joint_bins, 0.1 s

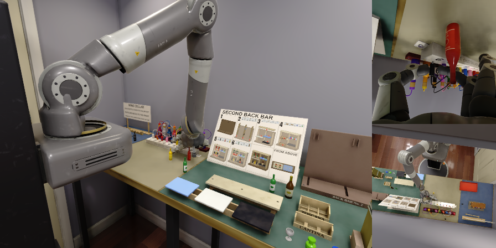R joints 24 52 22 122 -34 -37 -92, 640 104 907, 59 48 -65, -64 77 -3, 17, tips 0 -22 158, 30 110 168, 0 18 161, -30 112 167. Torso joints 860. Base. Camera -106 -501 1275, 73 64 -25, 66 -75 1

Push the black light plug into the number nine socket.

128 128 128 128 128 128 128 26 128 128 128 128 130 126 128 127 127 128 129 127 128 128 128 128
